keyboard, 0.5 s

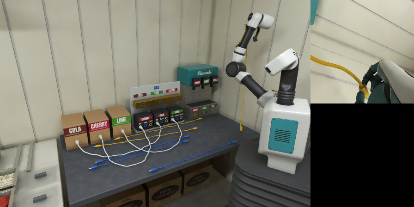R 674 -20 1453, 61 15 78, -74 -24 63, 4, tips 19 33 106, 19 59 108, 6 46 62, -10 43 55, -22 42 51. Base. Camera 753, 0 35 94, 100 0 0

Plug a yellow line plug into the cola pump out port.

> d1 s1 x4
